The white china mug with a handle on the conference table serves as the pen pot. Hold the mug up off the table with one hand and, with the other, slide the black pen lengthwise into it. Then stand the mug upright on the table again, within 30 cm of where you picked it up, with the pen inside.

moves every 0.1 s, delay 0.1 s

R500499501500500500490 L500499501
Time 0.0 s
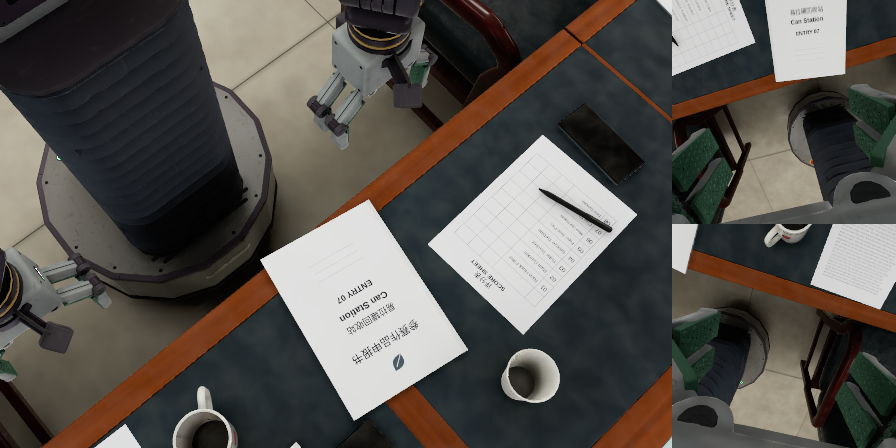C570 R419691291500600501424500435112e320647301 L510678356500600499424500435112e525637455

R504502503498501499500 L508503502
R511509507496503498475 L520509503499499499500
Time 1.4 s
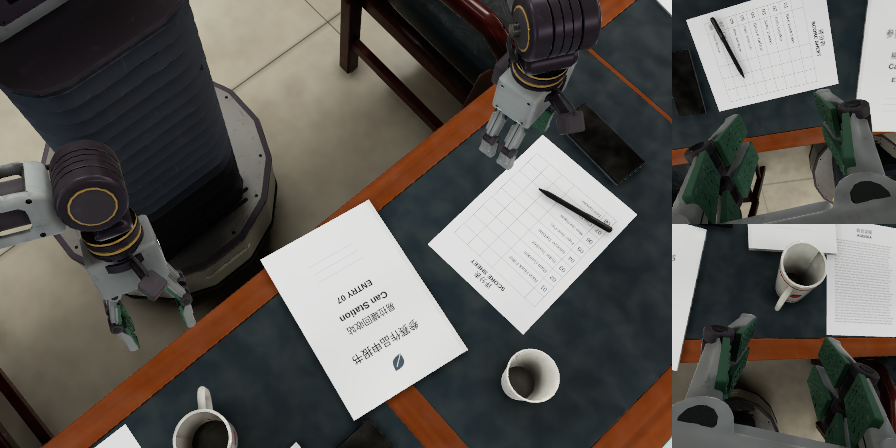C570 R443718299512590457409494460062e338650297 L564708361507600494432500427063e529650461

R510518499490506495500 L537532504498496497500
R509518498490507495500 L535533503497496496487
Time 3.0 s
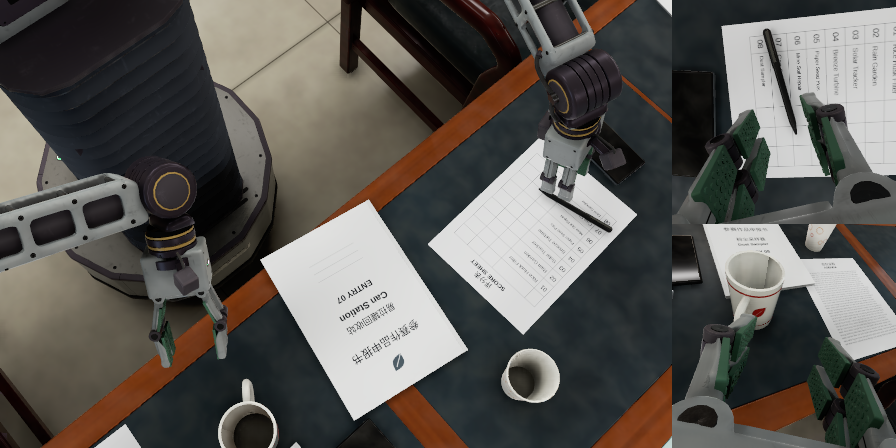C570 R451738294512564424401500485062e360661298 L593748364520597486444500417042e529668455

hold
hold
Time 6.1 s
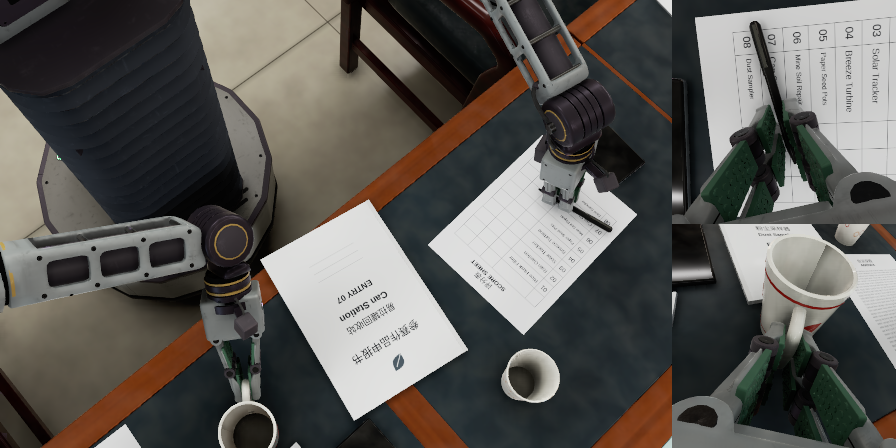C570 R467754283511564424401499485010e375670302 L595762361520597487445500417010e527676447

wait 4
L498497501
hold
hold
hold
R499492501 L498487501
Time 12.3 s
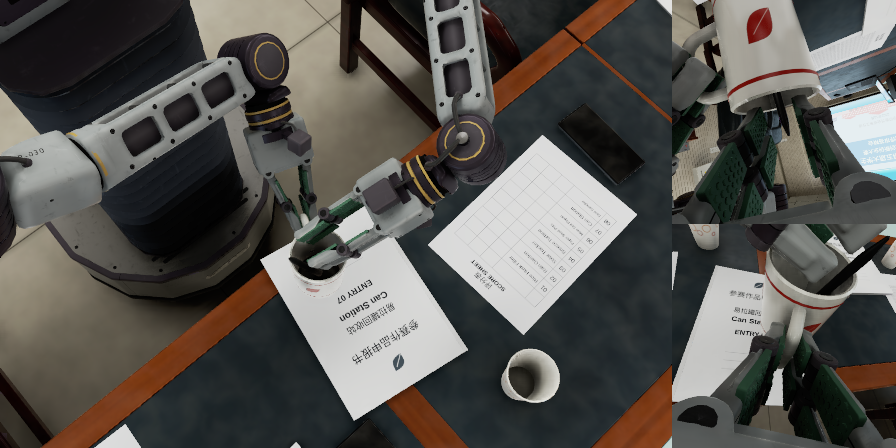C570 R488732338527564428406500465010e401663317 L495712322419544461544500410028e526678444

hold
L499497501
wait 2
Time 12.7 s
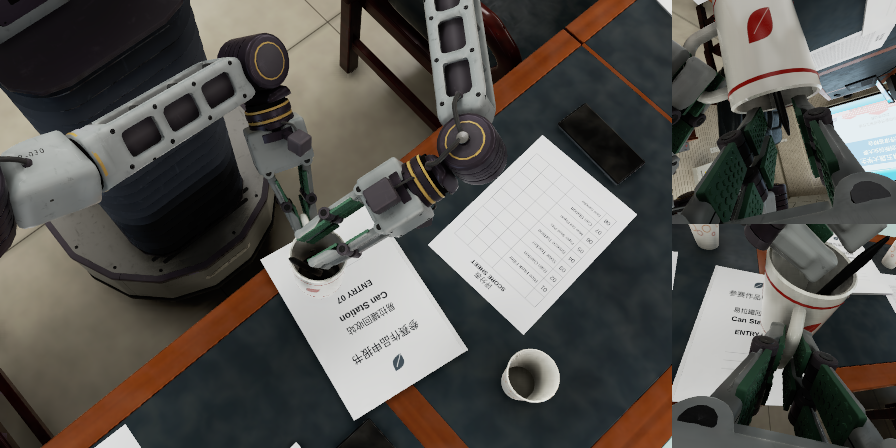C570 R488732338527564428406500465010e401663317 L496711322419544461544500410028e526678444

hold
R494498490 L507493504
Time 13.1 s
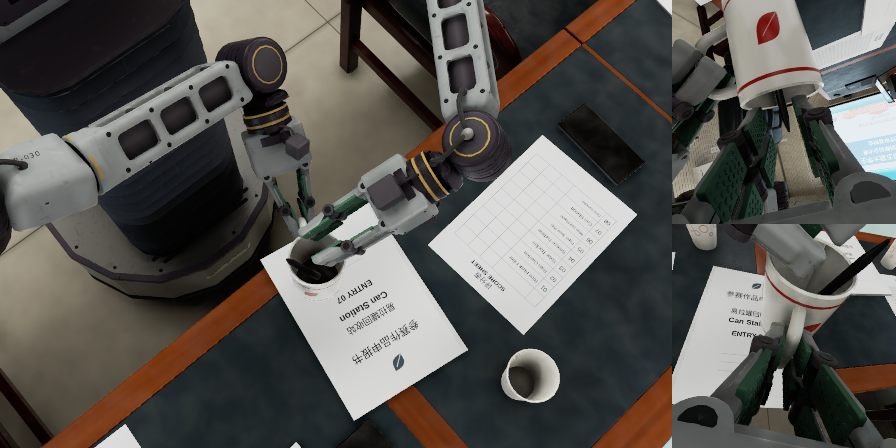C570 R487732335527564428406500465010e400663316 L498710323419544461544500410028e526677445

R485498463 L524480513500500500524
R483498457500503500500 L526477513
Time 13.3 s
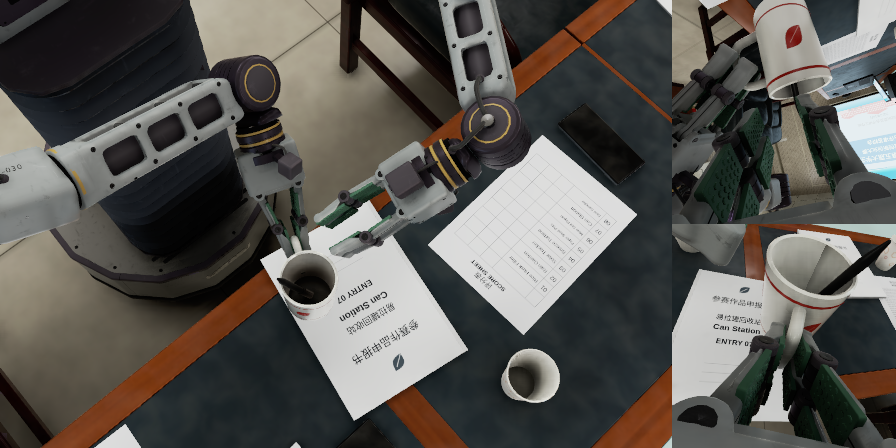C570 R484732328526564428406499466010e396662312 L504706326419544461544500410036e527676447

R481499452500503499500 L527477514500500500526
R480500450499503499500 L526476513
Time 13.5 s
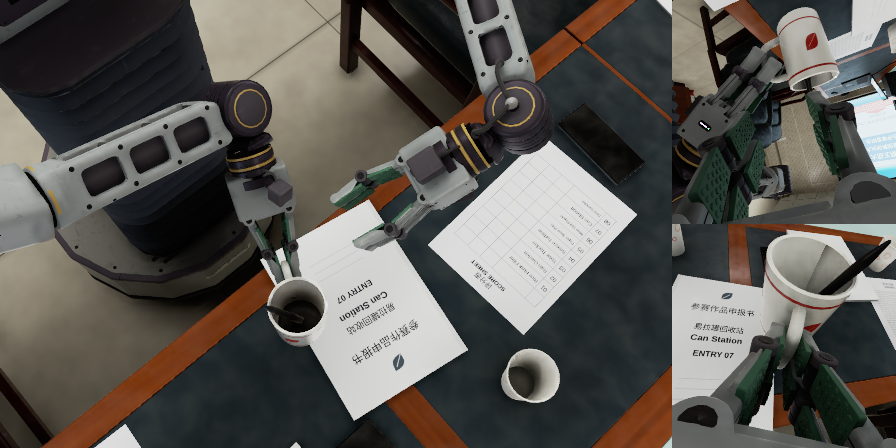C570 R481732318524565428405500468010e390660308 L510701329419544461544500410054e527674448

R480501451499504500500 L524476513500500500521
R480504451499505500500 L522478512
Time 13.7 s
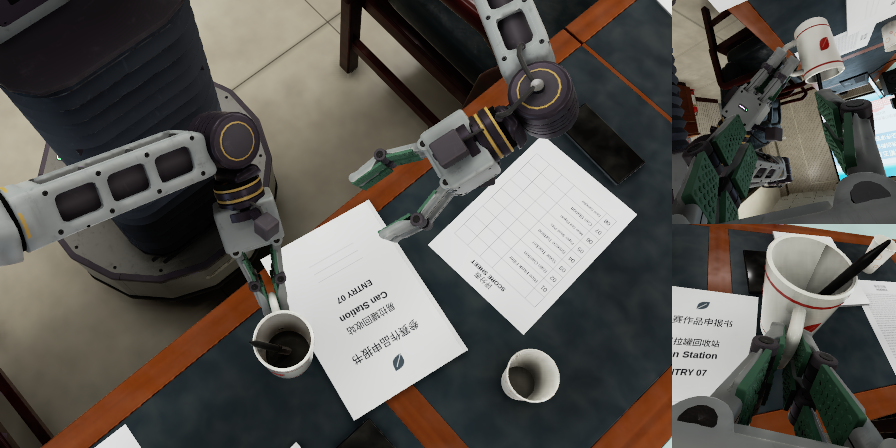C570 R477733307523564427405500470010e382659305 L516696332419544460544500410070e528673450

R481508453499505500500 L520480511500500500513
R483516458499506500500 L517482509
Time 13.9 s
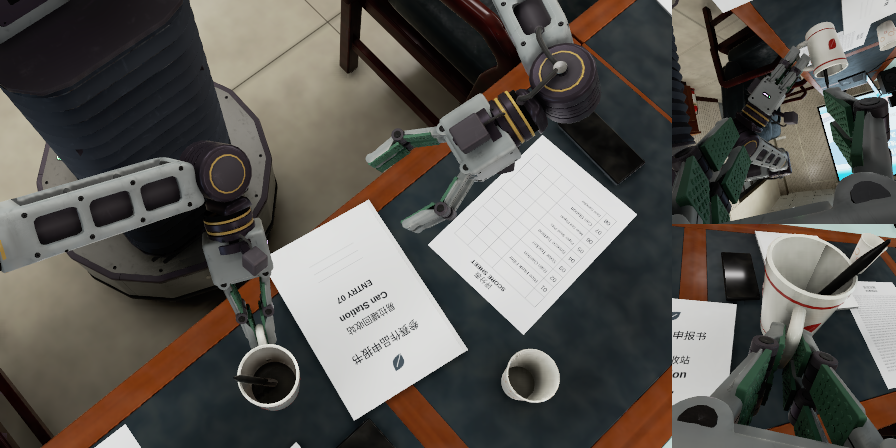C570 R473735296520564426404500474010e377659302 L521692334419544460544500410083e528671451

R485524467499508500500 L513485507
R490527480499507500500 L506491504
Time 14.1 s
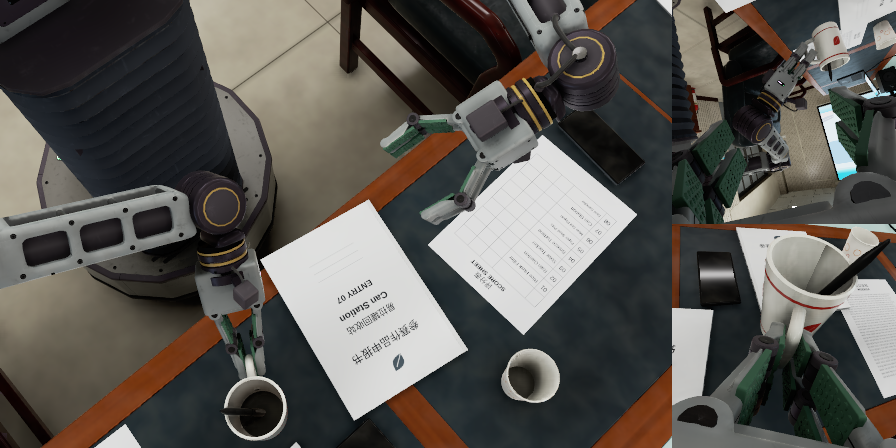C570 R469739287516564425402499478010e373661301 L525689336419543460544500410089e528670451

R495527491500505500500 L501496502
R498523498
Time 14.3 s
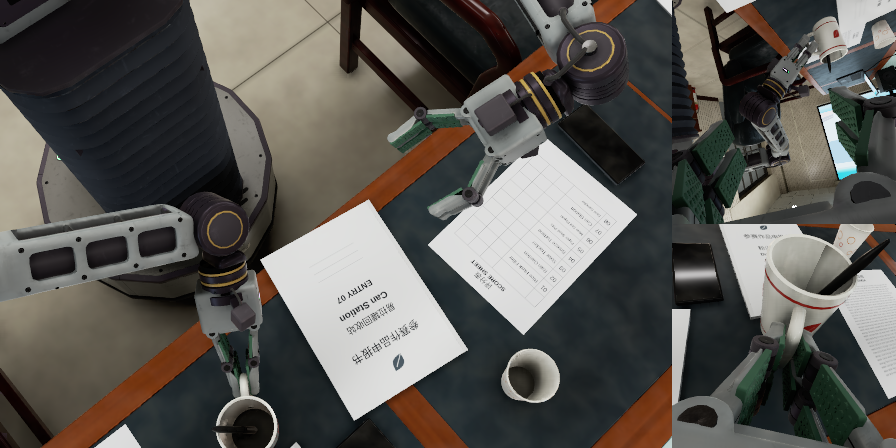C570 R468745283512564424401499483010e373664301 L526688337419543460544500410089e528669451

R499518501
R499513501
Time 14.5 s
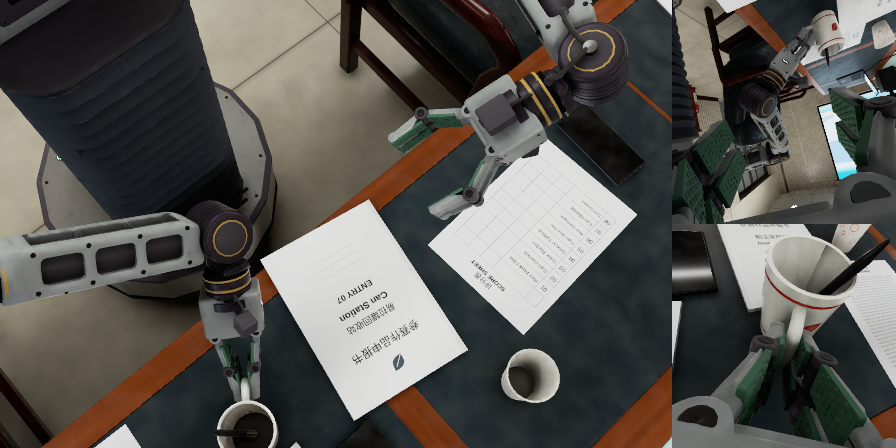C570 R468751283511565424401499484010e375667301 L526688337419543460544500410089e528669451

R499509501
R499504501
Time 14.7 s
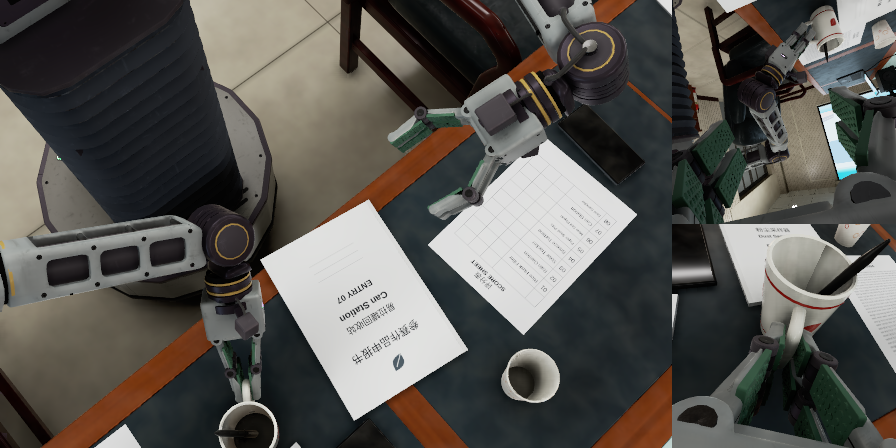C570 R468754283511565424401499485010e375669302 L526688337419543460544500410089e528669451

hold
hold
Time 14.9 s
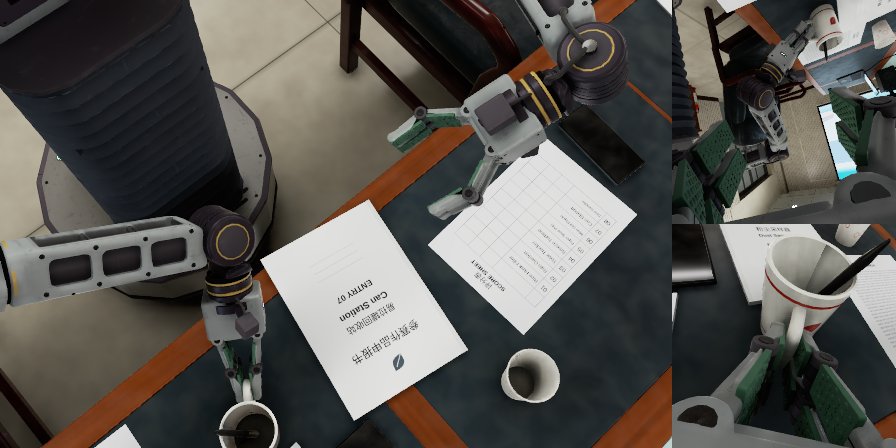C570 R468754283512564424401499485010e376670302 L526688337419543460544500410089e528669451

R499500500501500500540
R499500500501500500540
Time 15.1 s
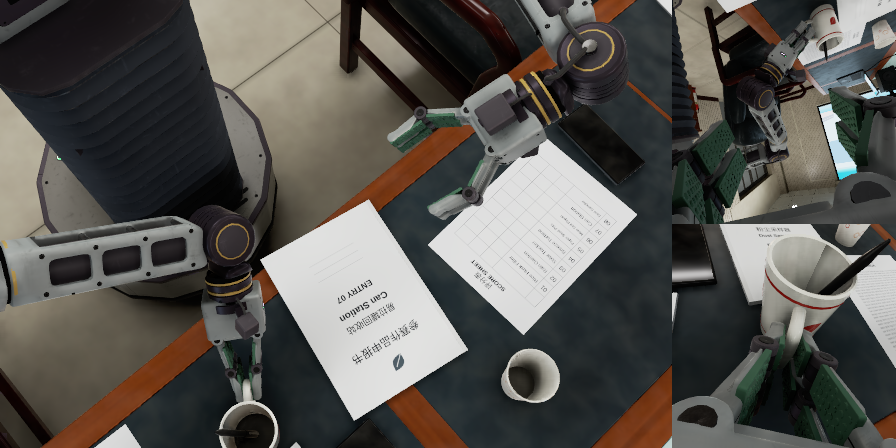C570 R468754283512564424401499485010e376670302 L526688337419543460544500410089e528669451

R498499500500500500540
R498498501500500500533
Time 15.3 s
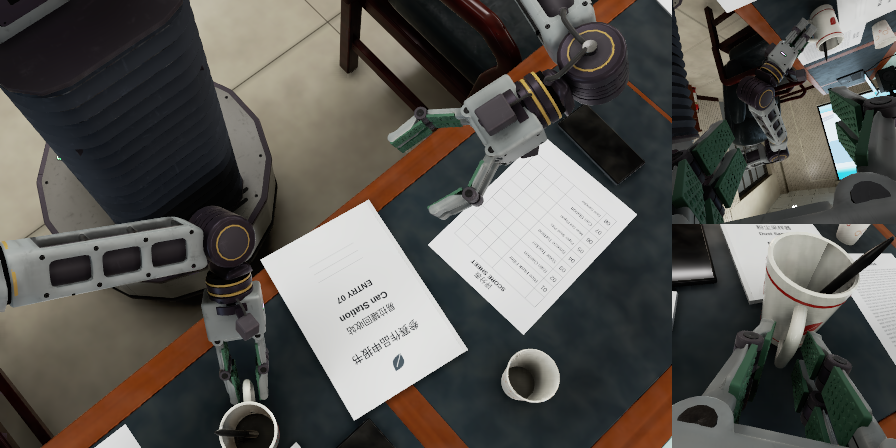C570 R468755283511564424401499485038e376670302 L526688337419543460544500410089e528669451

hold
hold
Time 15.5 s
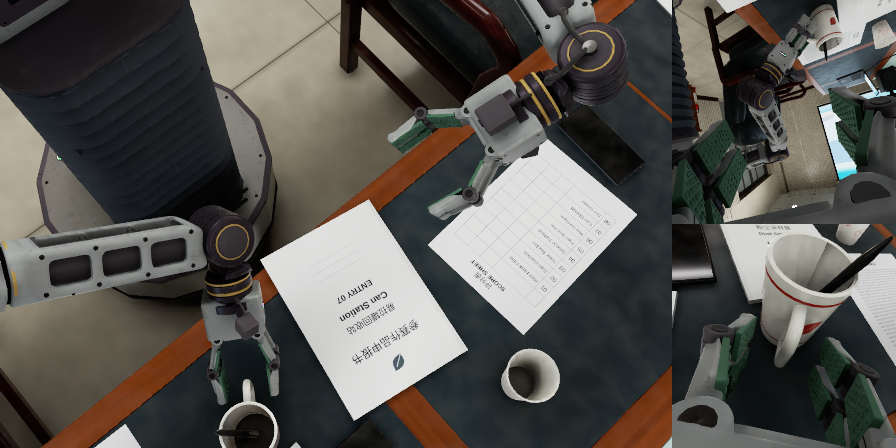C570 R468755283511564424401499485061e376670302 L526688337419543460544500410089e528669451

R499497501
R498491508
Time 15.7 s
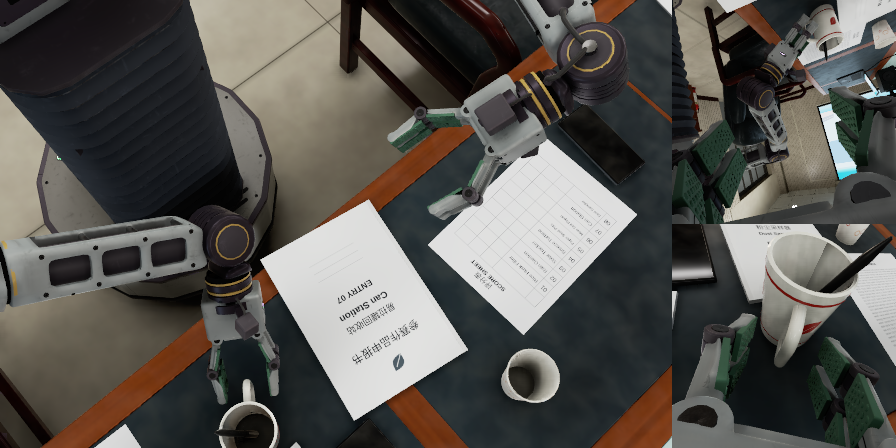C570 R468755283511564424401499485062e376670302 L526688337419543460544500410089e528669451

R497484516
R495477522
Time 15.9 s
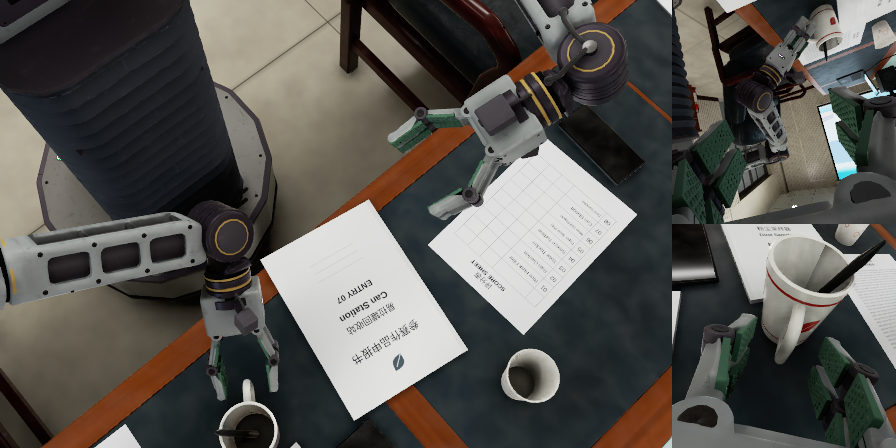C570 R467753286511564424401499484062e376669302 L526688337419543460544500410089e528669451

R495471525
R495467526500500500500
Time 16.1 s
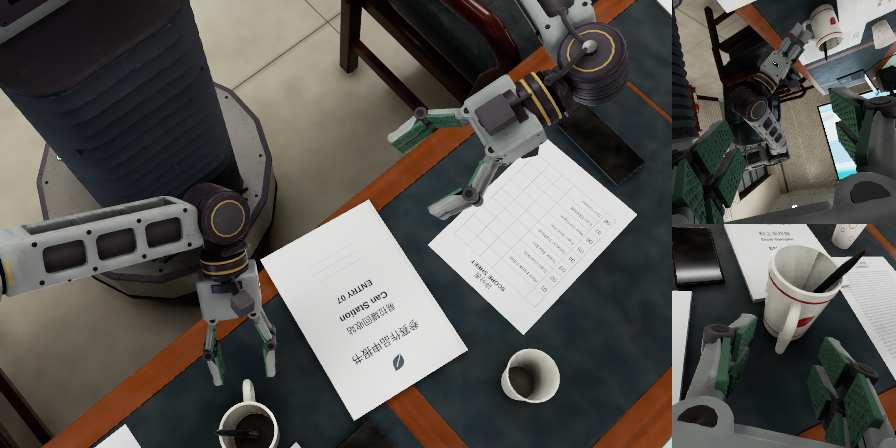C570 R466747290512564424401500484062e375667302 L526688337419543460544500410089e528669451

R495464526
R495463525
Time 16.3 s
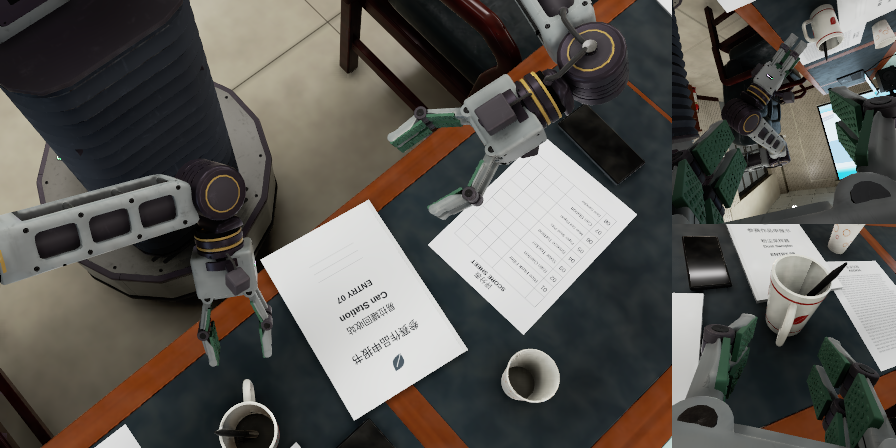C570 R466740296512564424401500484062e375664301 L526688337419543460544500410089e528669451

R495463523
R496467519
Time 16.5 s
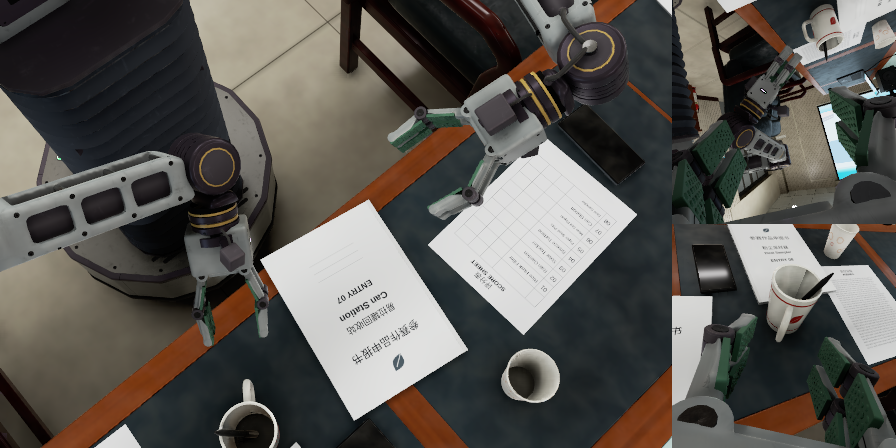C570 R465732302512564424401500484062e375660301 L526688337419543460544500410089e528669451

R497473514
R498484507
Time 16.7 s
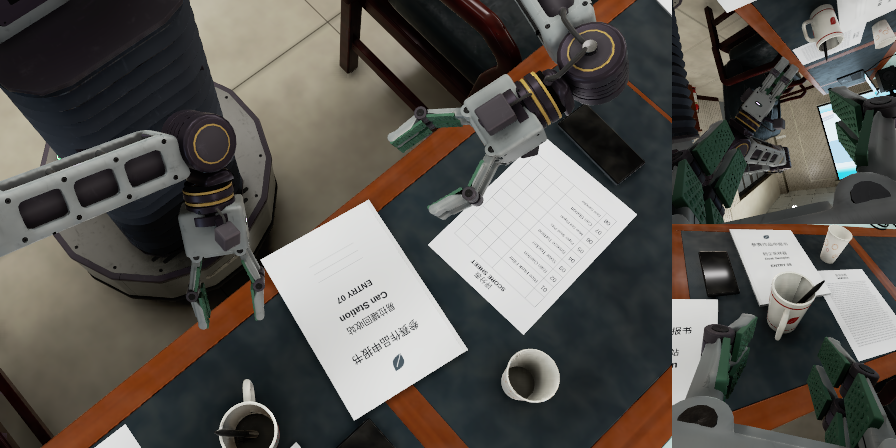C570 R464726306512564424401500484062e375657302 L526688337419543460544500410089e528669451

R498494502
hold
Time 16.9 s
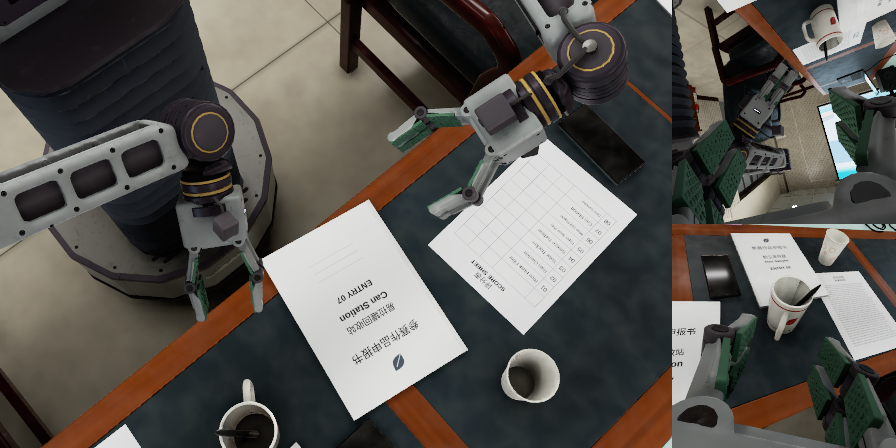C570 R464723307512564424401499484062e375655302 L526688337419543460544500410089e528669451

hold
hold
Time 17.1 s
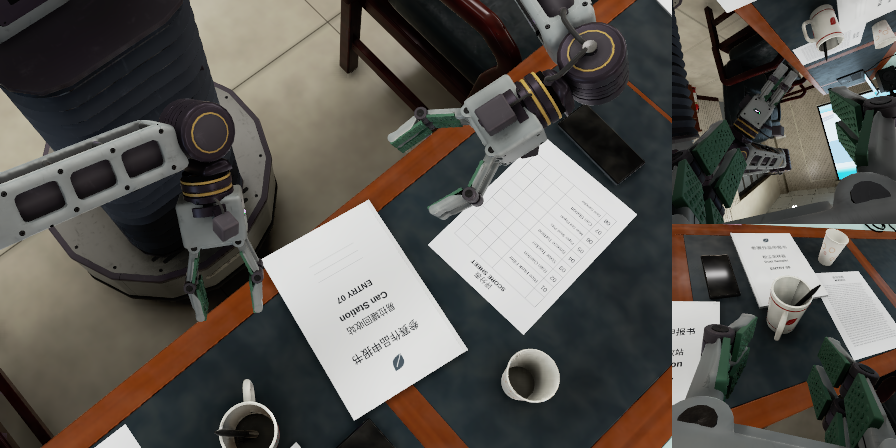C570 R464723306512564424401499484062e375655302 L526688337419543460544500410089e528669451

hold
hold
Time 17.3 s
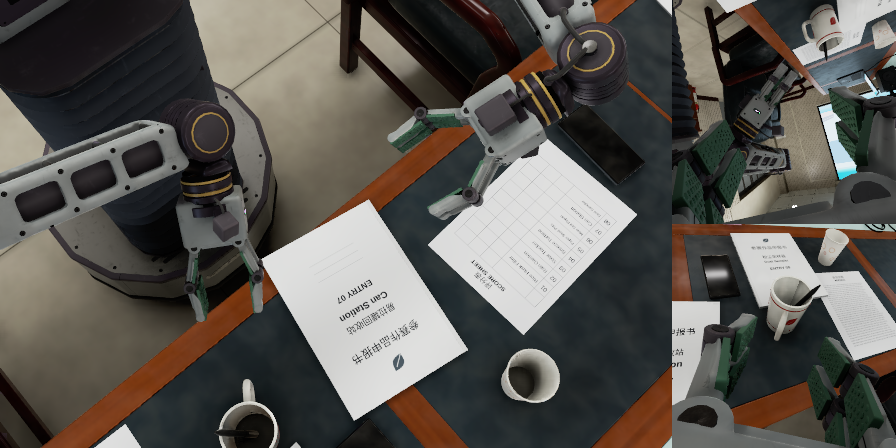C570 R464723307512564424401499484062e375655302 L526688337419543460544500410089e528669451

hold
hold
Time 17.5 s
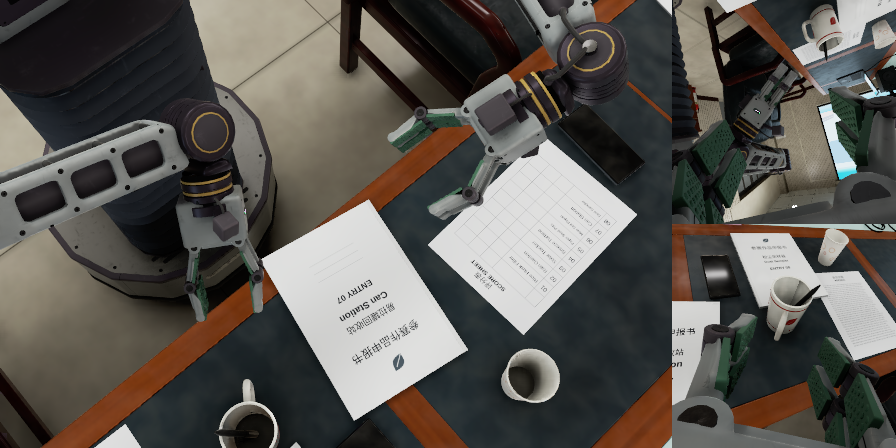C570 R464723307512564424401499484062e375655302 L526688337419543460544500410089e528669451

hold
hold
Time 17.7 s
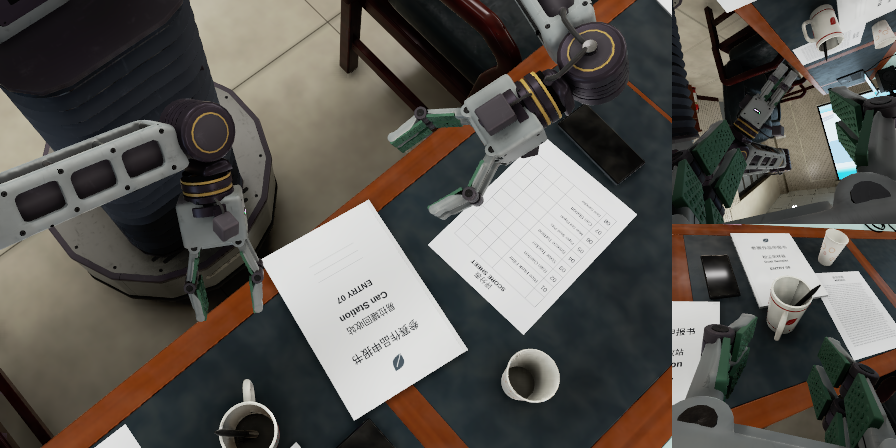C570 R464723307512564424401499484062e375655302 L526688337419543460544500410089e528669451

done
